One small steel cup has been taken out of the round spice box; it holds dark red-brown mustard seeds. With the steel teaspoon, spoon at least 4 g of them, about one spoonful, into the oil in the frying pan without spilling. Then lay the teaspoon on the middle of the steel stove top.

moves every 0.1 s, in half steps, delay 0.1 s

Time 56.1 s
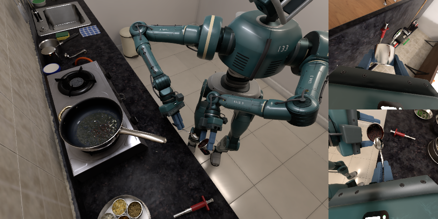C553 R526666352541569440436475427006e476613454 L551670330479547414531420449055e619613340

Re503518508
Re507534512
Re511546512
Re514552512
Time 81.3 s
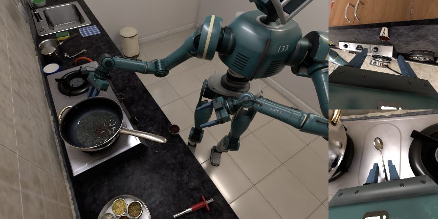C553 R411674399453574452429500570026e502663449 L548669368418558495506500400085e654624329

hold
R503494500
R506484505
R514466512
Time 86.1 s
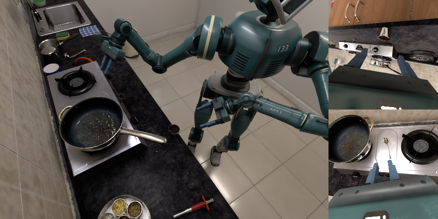C553 R435639413453574452428500570026e500660454 L548669368418558495506500400085e654624329

hold
hold
hold
hold
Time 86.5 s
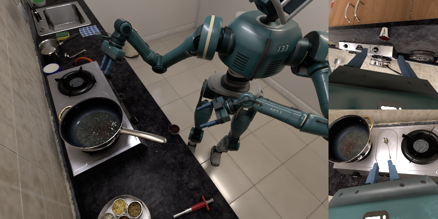C553 R435639413453574452428500570026e500660454 L548669368418558495506500400085e654624329

hold
hold
hold
hold
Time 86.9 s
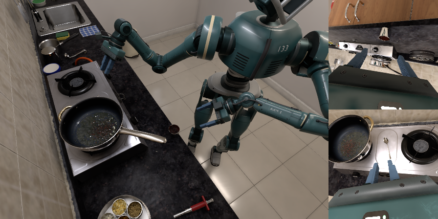C553 R435639413453574452428500570026e500660454 L548669368418558495506500400085e654624329

hold
hold
hold
hold
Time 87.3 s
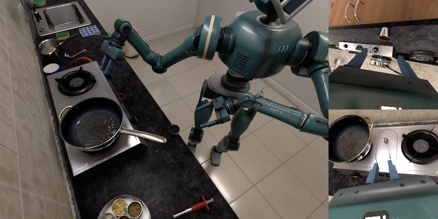C553 R435639413453574452428500570026e500660454 L548669368418558495506500400085e654624329

hold
hold
hold
hold
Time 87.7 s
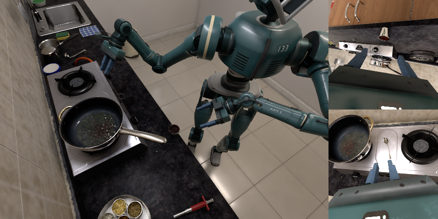C553 R435639413453574452428500570026e500660454 L548669368418558495506500400085e654624329

hold
hold
hold
hold
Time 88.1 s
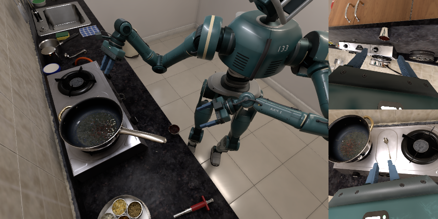C553 R435639413453574452428500570026e500660454 L548669368418558495506500400085e654624329

hold
hold
hold
hold
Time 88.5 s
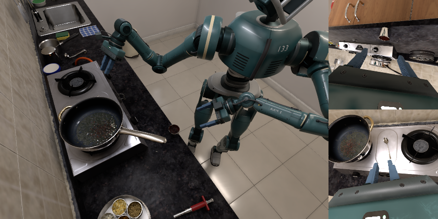C553 R435639413453574452428500570026e500660454 L548669368418558495506500400085e654624329

hold
hold
hold
hold
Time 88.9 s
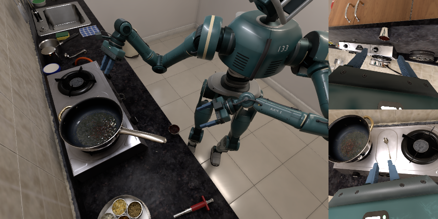C553 R435639413453574452428500570026e500660454 L548669368418558495506500400085e654624329

hold
hold
hold
hold
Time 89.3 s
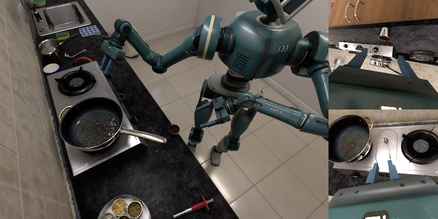C553 R435639413453574452428500570026e500660454 L548669368418558495506500400085e654624329

hold
hold
hold
